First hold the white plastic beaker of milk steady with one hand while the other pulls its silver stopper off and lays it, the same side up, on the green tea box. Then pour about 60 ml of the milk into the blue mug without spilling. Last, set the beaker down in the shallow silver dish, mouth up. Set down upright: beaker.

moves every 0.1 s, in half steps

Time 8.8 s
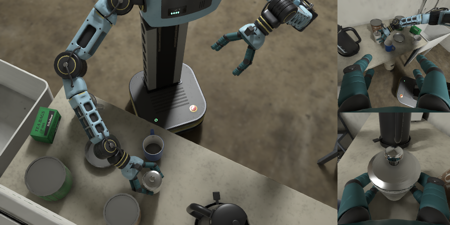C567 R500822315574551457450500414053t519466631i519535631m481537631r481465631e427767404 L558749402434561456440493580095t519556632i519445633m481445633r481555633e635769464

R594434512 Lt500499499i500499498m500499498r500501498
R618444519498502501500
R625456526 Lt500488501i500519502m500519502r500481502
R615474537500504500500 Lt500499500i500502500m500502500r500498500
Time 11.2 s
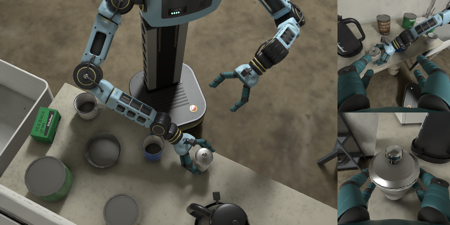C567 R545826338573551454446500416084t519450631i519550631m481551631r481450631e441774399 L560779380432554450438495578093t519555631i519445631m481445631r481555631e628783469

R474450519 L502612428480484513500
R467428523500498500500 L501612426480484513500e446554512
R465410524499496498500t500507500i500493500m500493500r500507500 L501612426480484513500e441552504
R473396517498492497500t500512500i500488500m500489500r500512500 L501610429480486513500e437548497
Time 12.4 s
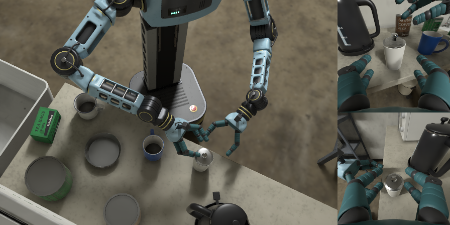C567 R538795342577548459453500412045t519470631i519531631m481531631r481469631e428756399 L559819352435531431427500569093t519555631i519445631m481445631r481555631e608798466

Rt500504499i500494499m500493499r500506499
Rt500500501i500499500m500499500r500501500
hold
Ri500501500r500499500
Rt500499500
L502496503
hold
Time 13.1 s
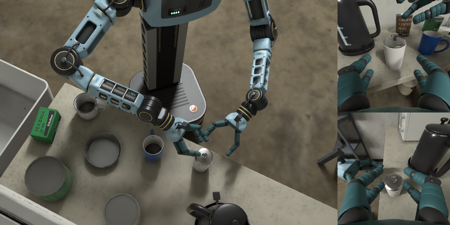C567 R538795342577548459453500412042t519471631i519529631m481528631r481471631e428755399 L560819352435531431427500568093t519555631i519445631m481445631r481555631e608798466

hold
L500498504
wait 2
Rt500502500m500499500r500501500 Lt500498500i500502500m500502500r500498500
R503500501t500505500i500496500m500496500r500504500 L495502496t500496501i500505501m500505501r500495501
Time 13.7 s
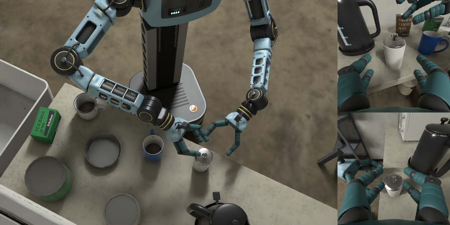C567 R538795342577548459453499412041t519471631i519529631m481528631r481472631e428755399 L560819352435531431427500568092t519554631i519446631m481446631r481554631e608798466

R506502499502500499500 L489506490t500493501i500511501m500511501r500489501
R511506498i500496500r500504500 L477514479t500498500i500503500m500503500r500497500
R512512497t500504499i500495499m500495499r500505499 L468520468t500496500i500506500m500506500r500494500
R516518495t500501500i500500501m500499500r500500501 L457526456t500497499i500501499m500501499r500499499
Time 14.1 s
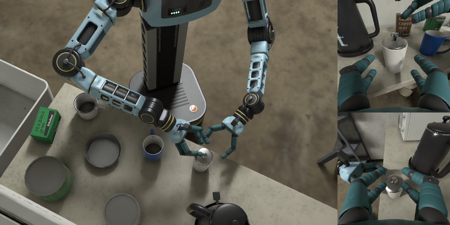C567 R539796341578548459453500412031t519477631i519524630m481524631r481476631e429756398 L556821348435531431427500569080t519549631i519453631m481453631r481547631e605798463

R518522491i500499500r500500501 L450530449t500497500i500505500m500505500r500495500
R524526492r500499501 L450528449t500497500i500503500m500503500r500497500
R523528491 L455524455t500498500i500503500m500503500r500497500
R524526492e528506485 L467518469t500494500i500508500m500508500r500492500
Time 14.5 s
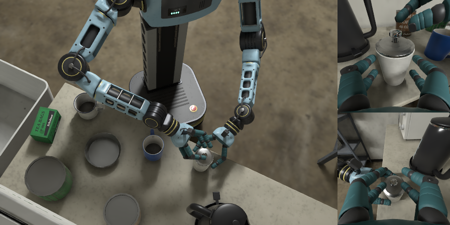C567 R543801339578548459453501412032t519476631i519524631m481524631r481476631e433759396 L548826339435531431427500569073t519546631i519456631m481456631r481544631e595795453

R522522494e527504486 L478512480t500495500i500504500m500504500r500496500
R518518496e524508490 Lt500495500i500505500m500505500r500495500
R515516498t500505500i500496501m500495501r500506500 L496502498t500495500i500505500m500505500r500495500
R511510498m500495501 Lt500495500
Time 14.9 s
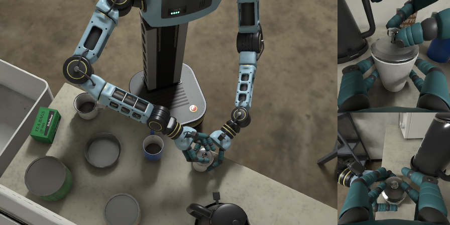C567 R546804337578548459453501412028t519478631i519523631m481522631r481478632e437760395 L545828337435531431427500569062t519540631i519462631m481462631r481539631e591794450

R506506499t500505500i500496500m500495500r500506500 L499498503t500495500i500505500m500505500r500501500
R504502500t500505500i500494500m500494500r500506500 Lt500499500i500502500m500502500r500498500
Rt500505500i500494500m500494500r500506500 Lt500496499i500508499m500507499r500492499
R502500503t500505500m500494500r500506500 Lt500492499i500513498m500513498r500487498
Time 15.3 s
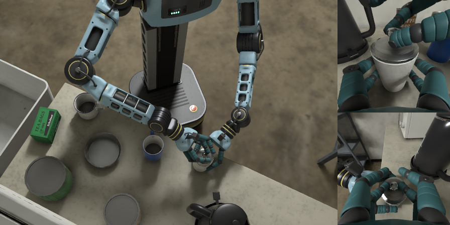C567 R547805337578548459453501412016t519484631i519517631m481517632r481483632e438761394 L545828337435531431427500568059t519539631i519463631m481463631r481538631e591794450

Rt500506500i500495500m500499500r500501500 Lt500491499i500515498m500515498r500486498
Rt500505500i500494500m500500499r500501499 Li500514498m500514498
Rt500505500i500494500
Rt500506500i500494500
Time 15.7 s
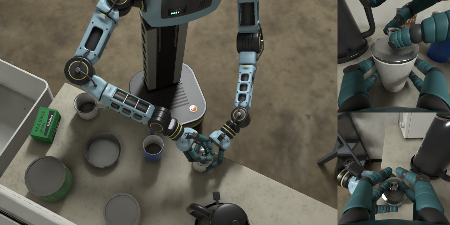C567 R547805337578548459453501412004t519490631i519511631m481517631r481483632e438761394 L545828337435531431427500568056t519537631i519465631m481465631r481537631e591794450

Rt500506500i500494500 Li500512498
Ri500494500
Rt500502498i500496498m500494498r500506498
Rt500504496i500492495m500489496r500511496
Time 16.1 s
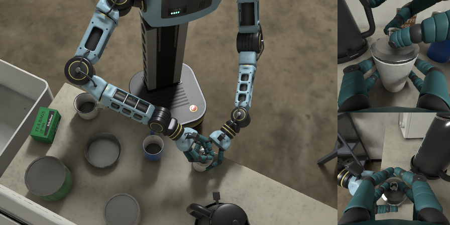C567 R547805337578548459453501412000t519494631i519507632m481517631r481484631e438761394 L545828337435531431427500568056t519537631i519465631m481465631r481537631e591794450

R500496504t500502498i500496497m500494498r500506498
R495488508i500497498
R490478511498500501500
R477458516
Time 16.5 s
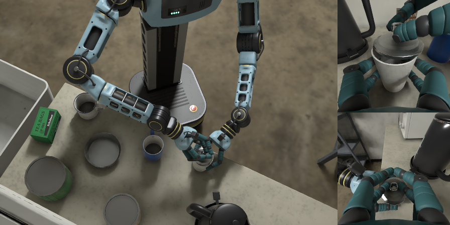C567 R546804337577548459453500412000t519494630i519507630m481516631r481484631e437760395 L545828337435531431427500568056t519537631i519465631m481465631r481537631e591794450

R463442520
R435436524
R407442525
R383460523500500500500
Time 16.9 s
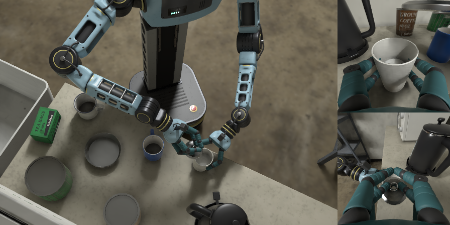C567 R536794340577548458453499412000t519494630i519507630m481516631r481484631e427754399 L545828337435531431427500568056t519537631i519465631m481465631r481537631e591794450

R368482518500504500500
R361496515500512500500
R360502514500520500500
R361504515500528500500
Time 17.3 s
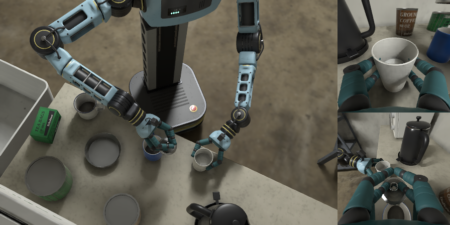C567 R510792343574548452446499416000t519494630i519507630m481516631r481484631e412747413 L545828337435531431427500568056t519537631i519465631m481465631r481537631e591794450

R361506518500536500500
R362506520500540500500
R361506522500542500500
R362508524502542499500e465478604 Le498500497
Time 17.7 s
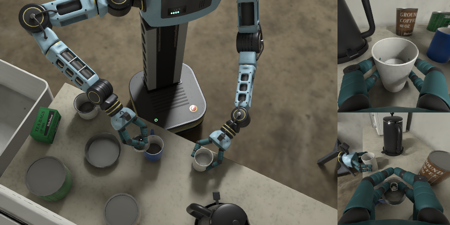C567 R486793345561548437428499430000t519494630i519507630m481516631r481484631e403741430 L545828337435531431427500568056t519538631i519465631m481465631r481537631e591794450

R361506527500542500500
R362508529500542500500
R362508531500542500500e486512614
R364510535500542500500e497522617 Le499500498
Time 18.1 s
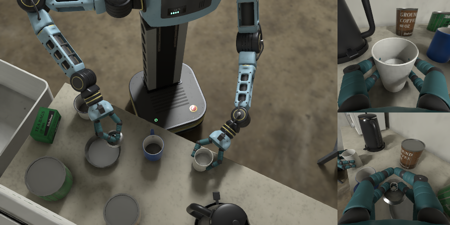C567 R462795349544548424414499449000t519494630i519507630m481516631r481484631e399740449 L545828337435531431427500568056t519537631i519465631m481465631r481537631e591794450

R363510537500542500500e507528613
R365512541500542500500
R365512541502544499500
R366512543500544500500
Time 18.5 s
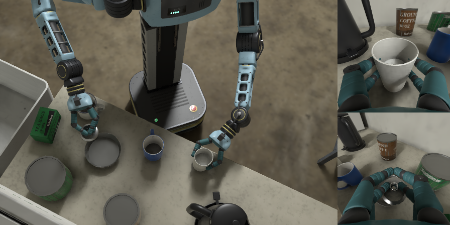C567 R441797355527548416405500469000t519494630i519507630m481516631r481484631e401744468 L545828337435531431427500568056t519538631i519465631m481465631r481537631e591794450

R367510544500542500500
R367512547500536500500
R367512547500530500500
R365512548500522500500
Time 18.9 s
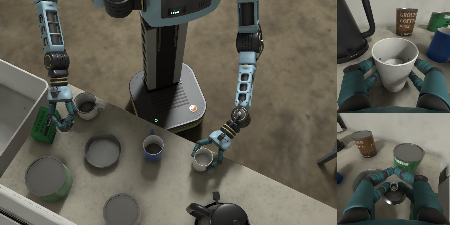C567 R418799362509548413400500490000t519494630i519507630m481516631r481484631e405743481 L545828337435531431427500568056t519538631i519465631m481465631r481537631e591794450

R369514546500516500500
R383516542
R403520534e495450480
R435524524
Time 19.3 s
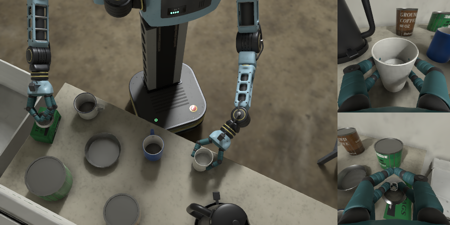C567 R396803369503548412400501497000t519494630i519507630m481516631r481484631e405734481 L545828337435531431427500568056t519538631i519465631m481465631r481537631e591794450

R463524513
R485516507
hold
R500500504
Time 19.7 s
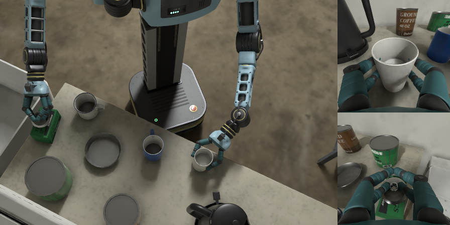C567 R393805370503548412400501497000t519494630i519507630m481516631r481484631e404733479 L545828337435531431427500568056t519538631i519465631m481465631r481537631e591793450

hold
hold
hold
R502506503501500502500
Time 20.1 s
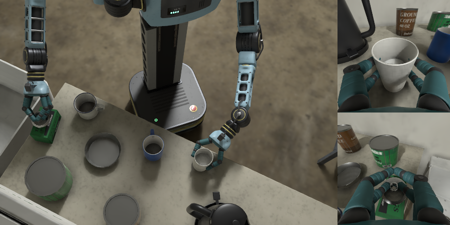C567 R393806370503548412400500497000t519494630i519507630m481516631r481484631e404734479 L545828337435531431427500568056t519538631i519465631m481465631r481537631e591793450

R503516505
R503528505
R503536505
R502532503
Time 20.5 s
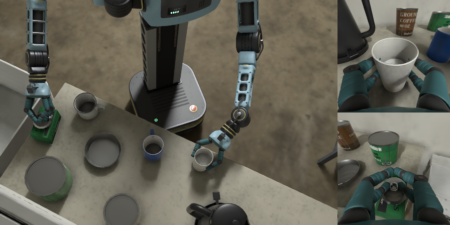C567 R393811370502548412400500497000t519494630i519507630m481516631r481484631e404737479 L545828337435531431427500568056t519538631i519465631m481465631r481537631e591793450

R502524503
R502512503t500497500i500501499m500498499r500502499
R502506503t500489501i500510501m500503500r500497500
Rt500484501i500515501m500506500r500493500
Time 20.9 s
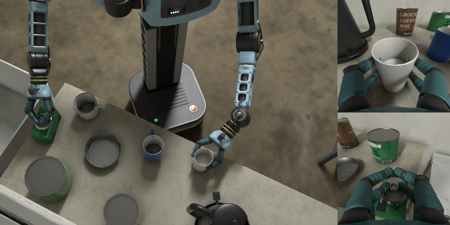C567 R393813371502548412400500497007t519488631i519511631m481518631r481483631e404740479 L545828337435531431427500568056t519538631i519465631m481465631r481537631e591793450

Ri500514501m500506500r500492500
Rt500492500r500494500
Rr500497500
Ri500502500
